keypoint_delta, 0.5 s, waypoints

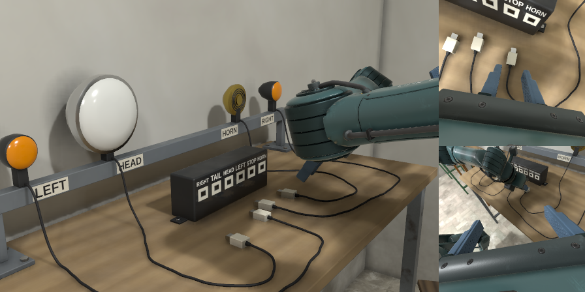R 464 117 945, -84 50 -22, -26 -2 96, 110. L 173 299 921, -46 84 29, 51 -2 86, 36. Camera 361, 0 26 97, 100 1 0

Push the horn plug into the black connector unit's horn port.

R500500500500500500500500500 L470544514500500498503500506
